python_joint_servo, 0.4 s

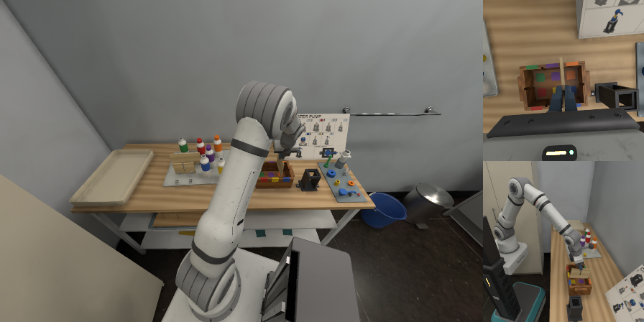R joints 104 32 97 15 36 -44, -57 -603 184, 8 -29 -95, -95 -32 2, 5. Torso joints 534. Base. Head -72 43. Camera -51 71 750, 22 -70 -68, -95 -31 0
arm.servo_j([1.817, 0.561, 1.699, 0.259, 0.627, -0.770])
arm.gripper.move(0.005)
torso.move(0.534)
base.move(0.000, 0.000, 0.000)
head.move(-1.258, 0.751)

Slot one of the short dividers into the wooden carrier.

arm.servo_j([1.826, 0.560, 1.732, 0.319, 0.574, -0.832])
arm.gripper.move(0.000)
